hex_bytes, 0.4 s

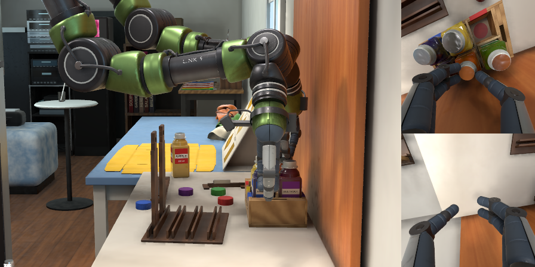R 118 265 1094, 1 100 7, 9 -7 99, 32, tips 0 -25 145, 12 24 147, -12 24 146. L 203 274 1485, -5 100 -5, 51 7 86, 24, tips 0 21 145, 12 -21 147, -12 -20 147. Base. Camera 425, 0 15 99, 100 0 0

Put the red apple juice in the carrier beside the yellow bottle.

800800800800800800C03800800800800800800800800800AE99545CA73186B90FBF28008248018007DD8028007DC802800800800
